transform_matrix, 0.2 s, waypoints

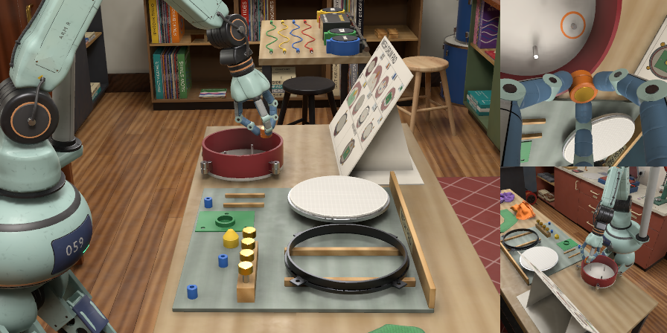R 367 368 968, 29 14 -95, 95 10 31, 24, tips 0 -21 145, 17 9 145, -18 10 145. Base. Camera 938 -1162 1538, -34 86 -38, 93 36 -3
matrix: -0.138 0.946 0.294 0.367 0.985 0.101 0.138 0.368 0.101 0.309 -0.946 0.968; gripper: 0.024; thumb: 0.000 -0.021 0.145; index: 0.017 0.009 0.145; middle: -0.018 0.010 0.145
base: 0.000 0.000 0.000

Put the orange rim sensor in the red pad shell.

matrix: -0.285 0.926 0.249 0.364 0.959 0.274 0.077 0.406 0.004 0.260 -0.965 0.947; gripper: 0.010; thumb: 0.000 -0.015 0.143; index: 0.011 0.007 0.142; middle: -0.011 0.007 0.142
